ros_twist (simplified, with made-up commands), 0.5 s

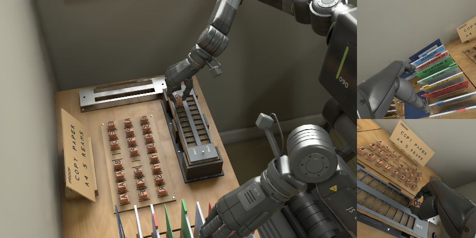R 439 -319 103, 0 0 -100, 99 -16 0, 6, tips 15 31 124, 16 61 125, 7 45 62, -10 42 56, -22 42 51. L 551 229 325, -1 0 -100, -100 0 1, 96, tips 15 12 123, 21 -106 124, 4 -106 125, -13 -107 122, -28 -104 102. Base. Camera 777 508 1015, -25 -61 -75, -93 37 1

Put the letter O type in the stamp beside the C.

right_twist: {linear: {x: 0.001, y: -0.001, z: -0.022}, angular: {x: 0.00, y: 0.00, z: 0.02}}
right_gripper: {position: 0.000}
right_thumb: {thumb_x: 0.000, thumb_y: 0.000, thumb_z: 0.000}
right_index: {index_x: 0.000, index_y: 0.000, index_z: 0.000}
right_middle: {middle_x: 0.000, middle_y: 0.000, middle_z: 0.000}
right_ring: {ring_x: 0.000, ring_y: 0.000, ring_z: 0.000}
right_little: {little_x: 0.000, little_y: 0.000, little_z: 0.000}
left_twist: {linear: {x: 0.000, y: 0.000, z: 0.000}, angular: {x: 0.00, y: 0.00, z: 0.00}}
left_gripper: {position: 0.096}
left_thumb: {thumb_x: 0.000, thumb_y: 0.000, thumb_z: 0.000}
left_index: {index_x: 0.000, index_y: 0.000, index_z: 0.000}
left_middle: {middle_x: 0.000, middle_y: 0.000, middle_z: 0.000}
left_ring: {ring_x: 0.000, ring_y: 0.000, ring_z: 0.000}
left_little: {little_x: 0.000, little_y: 0.000, little_z: 0.000}
cmd_vel: {linear: {x: 0.000, y: 0.000}, angular: {z: 0.000}}
